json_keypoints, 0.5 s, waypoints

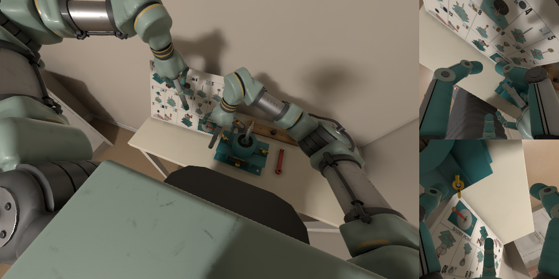R 413 130 149, -15 21 -97, -55 80 26, 124, tips 0 -71 147, 61 35 147, -61 35 147. L 471 304 300, 32 6 -95, 90 -35 28, 78, tips 0 19 146, 17 -10 147, -90 -52 134. Base. Camera 90 29 640, 49 20 -85, 37 -93 0
{"right": {"points": [430.4, 105.0, 265.1, 452.5, 73.0, 130.6, 373.3, 187.8, 167.7], "thumb": [0.0, -70.6, 146.8], "index": [60.7, 35.0, 146.8], "middle": [-60.6, 34.7, 147.0]}, "left": {"points": [432.7, 297.0, 413.3, 514.6, 287.3, 313.2, 426.4, 321.2, 286.0], "thumb": [0.0, 18.7, 146.2], "index": [16.6, -9.7, 146.8], "middle": [-89.6, -51.8, 134.4]}, "base": [0.0, 0.0, 0.000]}

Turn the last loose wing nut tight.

{"right": {"points": [429.4, 102.7, 245.3, 451.5, 70.5, 110.7, 372.2, 185.5, 147.9], "thumb": [0.0, -70.8, 146.7], "index": [61.3, 35.2, 146.9], "middle": [-61.0, 34.8, 147.0]}, "left": {"points": [432.7, 297.1, 413.2, 514.7, 287.2, 313.2, 426.3, 321.2, 285.9], "thumb": [0.0, 18.5, 145.8], "index": [16.9, -9.6, 146.8], "middle": [-89.9, -52.2, 134.1]}, "base": [0.1, 0.0, 0.000]}
